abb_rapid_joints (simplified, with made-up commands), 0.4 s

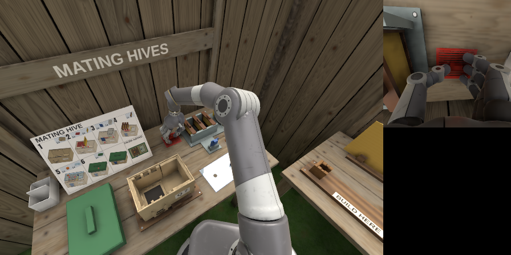R joints -14 55 30 73 -42 69 -102, 621 369 827, -5 6 -100, -61 78 8, 32, tips 0 -4 172, 30 45 178, 0 51 178, -30 45 178. Torso joints 697. Base. Head 9 47. Camera 20 169 1566, 67 11 -73, 16 -99 0
MoveAbsJ [-13.7,55.2,30.3,73.2,-42.3,68.5,-101.7], v10, fine, tool0;
g_MoveTo 31.7;
Set_thumb [0.0,-4.2,171.6];
Set_index [30.3,44.6,178.0];
Set_middle [0.0,50.8,178.5];
Set_ring [-30.3,44.6,178.0];
Set_torso [696.9];
Set_base [0.0,0.0,0.0];
Set_head [9.0,46.9];

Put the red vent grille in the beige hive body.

MoveAbsJ [-13.7,55.6,30.2,73.3,-42.3,67.7,-101.4], v20, fine, tool0;
g_MoveTo 33.7;
Set_thumb [0.0,-8.2,173.7];
Set_index [30.3,44.7,177.9];
Set_middle [0.0,46.3,177.9];
Set_ring [-30.3,44.7,177.9];
Set_base [-0.2,0.0,0.0];
Set_head [8.9,46.8];
